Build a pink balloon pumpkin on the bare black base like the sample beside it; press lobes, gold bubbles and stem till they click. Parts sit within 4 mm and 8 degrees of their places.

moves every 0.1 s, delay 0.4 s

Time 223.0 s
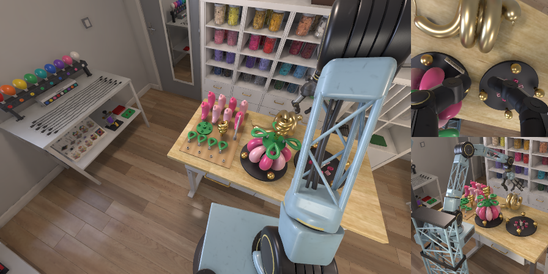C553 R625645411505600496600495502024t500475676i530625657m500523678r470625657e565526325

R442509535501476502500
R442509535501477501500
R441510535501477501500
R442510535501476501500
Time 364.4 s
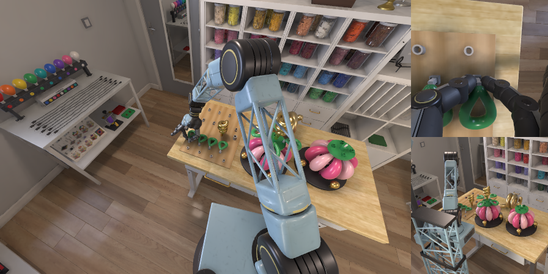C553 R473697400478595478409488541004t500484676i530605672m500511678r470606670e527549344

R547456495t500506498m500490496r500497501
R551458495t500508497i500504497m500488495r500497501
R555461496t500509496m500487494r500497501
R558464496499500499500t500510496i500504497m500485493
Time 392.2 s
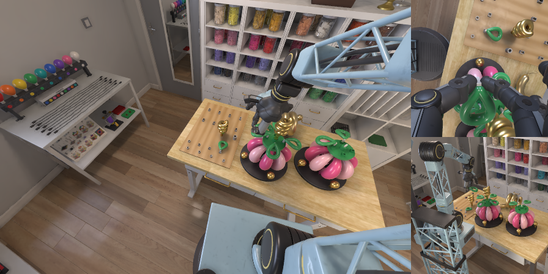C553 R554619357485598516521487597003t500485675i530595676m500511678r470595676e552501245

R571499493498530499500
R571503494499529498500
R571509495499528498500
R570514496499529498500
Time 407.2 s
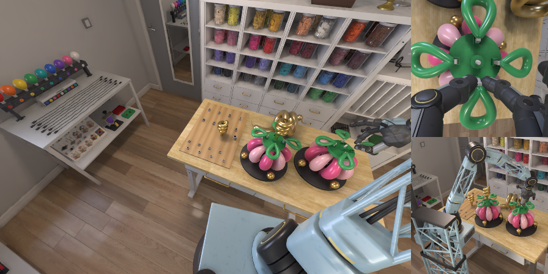C553 R676647352484595526541483589003t500485675i530595676m500511677r470594676e606516283

Ri500502499r500502499
Rr500502499
R501501501499500500500
R502503501498499501500
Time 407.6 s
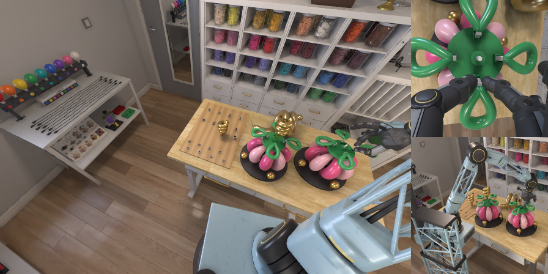C553 R676648352485595526542483589004t500485675i530594676m500512678r470594676e606516283

R502504501498499502500
R502505500
R501505500
R500505500
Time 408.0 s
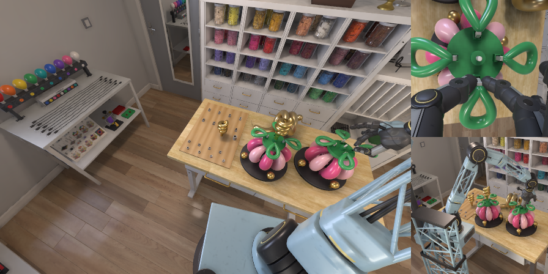C553 R677648352485596525542483589004t500485676i530596675m500512678r470596675e606516284

R500505500i500501500r500501500
R500506500
R500506500
R500505501500499500500
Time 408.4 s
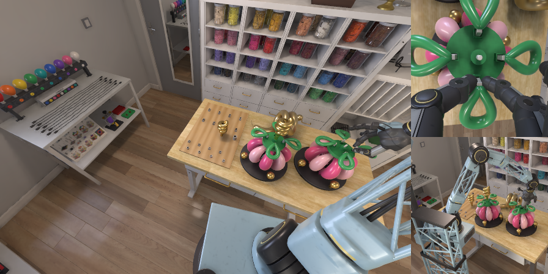C553 R677651352483596524542485590004t500485676i530596675m500512678r470596675e609518285

R501504501
R501504500
R500505499
Rm500493497
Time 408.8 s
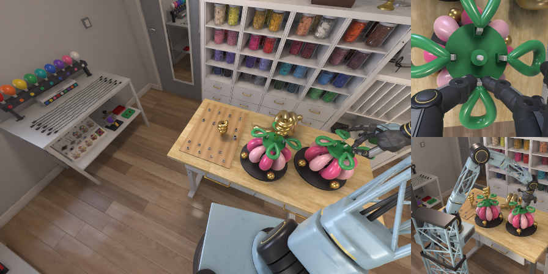C553 R677653352483596524541485590004t500485676i530597675m500512678r470598675e609518286

Rt500505498i500499500m500491496r500499500
Rt500506498m500488496r500498501
Rt500507497i500498501m500487495
Rt500505498i500499500m500491497
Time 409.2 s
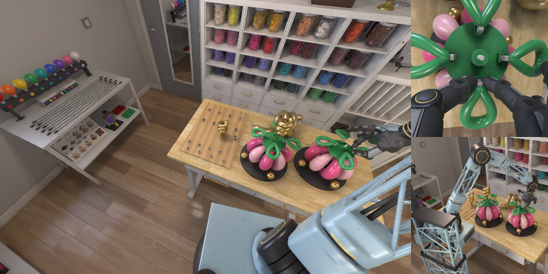C553 R677654352483596523541485590004t500486675i530597675m500512678r470597675e611519287

R500501500t500501499i500501500m500498499r500501500
Rt500499500m500501500
Rt500499500
R500500500t500499500m500501500
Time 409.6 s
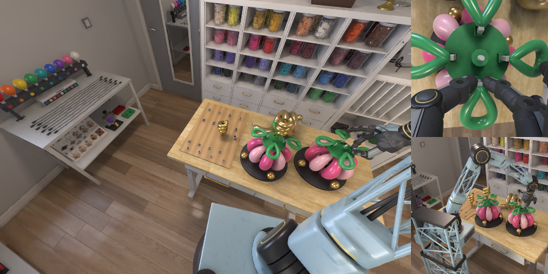C553 R677654352483596523541485590003t500486675i530596676m500512677r470596676e611519286

Rt500498500
Rt500495500m500504499
Rt500491501i500511494m500508500r500511494
Ri500517490m500507500r500517490
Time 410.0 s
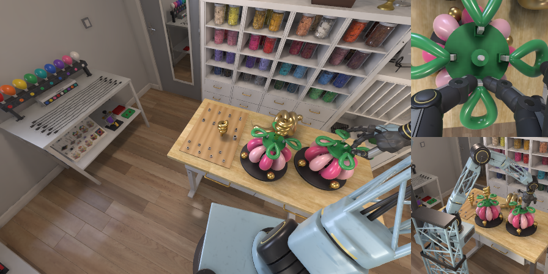C553 R677654352483596523541485590006t500485675i530597675m500514678r470597675e610519286

Rt500495501i500516490r500516490
Ri500515489r500516489
R500498500i500512490r500512490
R500493500i500510492r500509492
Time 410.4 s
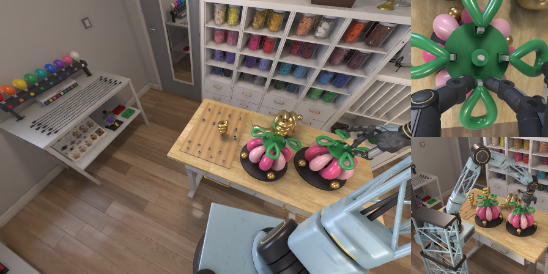C553 R677654352483596523541485590016t500479675i530602673m500519677r470602673e610519286

R499487501r500504496
R497480501499501500500r500505496
R493474504499503499500t500497500m500503500r500505496
R482466511499509497500t500494500m500506501r500505496
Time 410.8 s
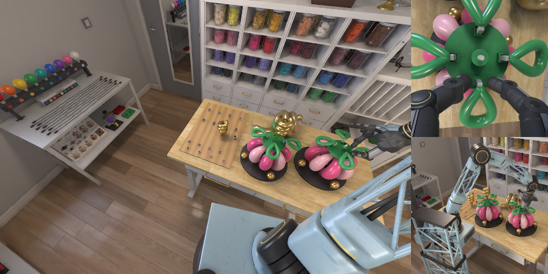C553 R677654352483596523541485590022t500476676i530620660m500522678r470621660e610519286

R469462519498515495500t500490500m500509501
R460463524497518494500t500489500m500511500
R457469526497519494500t500488500m500512500
R457477527497519494500t500488500m500512500r500502498
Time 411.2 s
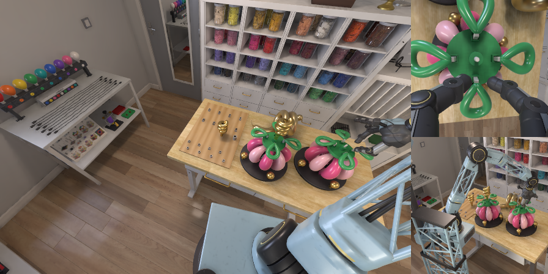C553 R674643354486596523546485588026t500474676i530624657m500524678r470623659e602514284

R457482527496518495500t500487500m500512500
R454487528496518496500t500487500m500512500
R453492529496517496500t500489500m500511500
R451496530496517496500m500507500
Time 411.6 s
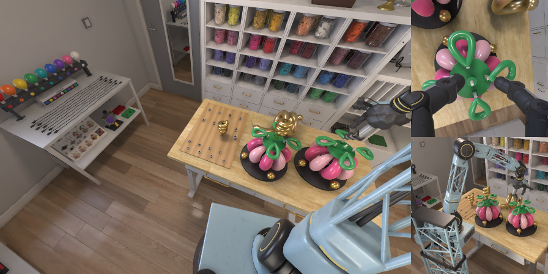C553 R658630364501598521567484573051t500462676i530624657m500537678r470623659e583507280

R448500530495517496500
R446504531495517497500
R443507531495517497500
R441509531495518497500
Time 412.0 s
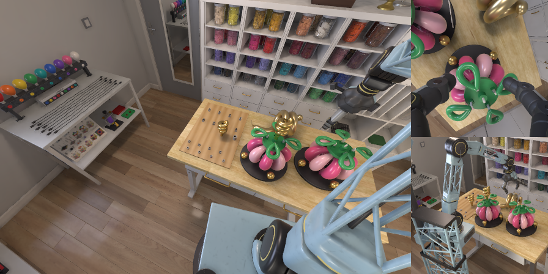C553 R641626374510598515580483557075t500450676i530624657m500548678r470623659e575505280

R438510529495518497500
R436511527495517498500
R436512524495515499500
R436512522495514499500
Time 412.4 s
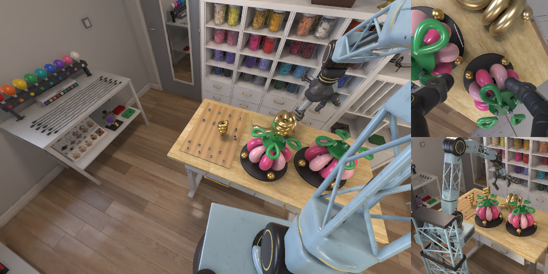C553 R618628387518598504591482537079t500448676i530624657m500550678r470623659e568506286

R436514521496512500500
R436516520496511500500
R437519519496511500500
R438523518496512500500
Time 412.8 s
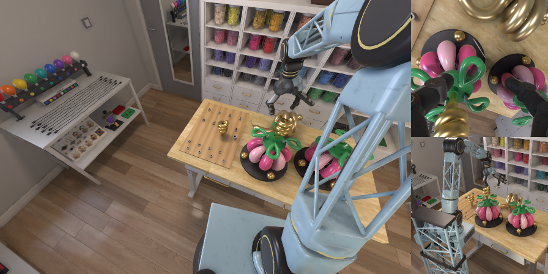C553 R591632397521598493597481516079t500448676i530624657m500550678r470623659e561511299

R440528517496513501500
R442533516495514501500
R445538516495514501500
R448542515495514501500
